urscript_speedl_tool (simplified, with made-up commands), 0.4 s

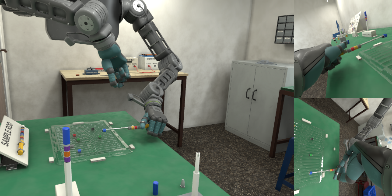R -80 153 747, 31 91 -26, 21 20 96, 12, tips 17 28 106, 17 66 107, 6 44 74, -10 40 66. L 14 328 742, -17 86 -48, -36 40 84, 0, tips 64 -96 80, 23 -47 56, 5 -45 53, -12 -43 47. Base. Camera 328, 1 23 97, 100 -3 0

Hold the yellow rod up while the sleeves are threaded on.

right: speedl(in_tool([0.000, 0.000, 0.000, 0.00, 0.00, 0.00]), a=5)
right: rq_move(223)
right: set_thumb([0.000, 0.000, 0.000])
right: set_index([0.000, 0.000, 0.000])
right: set_middle([0.000, 0.000, 0.000])
right: set_ring([0.000, 0.000, 0.000])
left: speedl(in_tool([0.070, 0.123, -0.094, 0.01, 0.98, -0.40]), a=5)
left: rq_move(255)
left: set_thumb([0.000, 0.000, 0.000])
left: set_index([0.000, 0.000, 0.000])
left: set_middle([0.000, 0.000, 0.000])
left: set_ring([0.000, 0.000, 0.000])
set_base([0.000, 0.000, 0.000])
